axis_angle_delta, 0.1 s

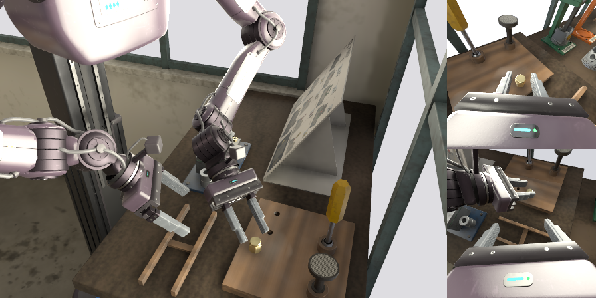R 328 -111 937, 52 44 -73, 64 -77 0, 98. L 451 -41 883, 77 -37 -51, -44 -90 0, 41. Base. Camera 688 -482 1463, -46 66 -60, 82 57 0

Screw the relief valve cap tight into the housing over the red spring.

right position: 0.0 0.0 0.0; rotation: -0.59 0.81 0.03 0.1
left position: 0.6 -0.2 -1.0; rotation: 0.10 0.23 0.97 0.4
base: 0.0 0.0 0.0
